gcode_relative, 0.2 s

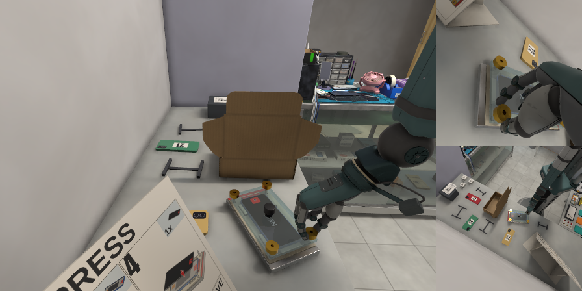R 387 241 52, 0 0 -100, 83 56 0, 3, tips 3 34 124, 28 60 125, 7 44 71. Base. Camera 291 636 452, 59 -64 -49, -73 -68 1

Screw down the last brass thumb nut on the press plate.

G91 G1 X0.0 Y0.0 Z0.0 A0.0 B0.0 C0.0 S9.2
M100 (thumb) 1.9 -4.3 0.8
M100 (index) -1.3 4.2 0.7
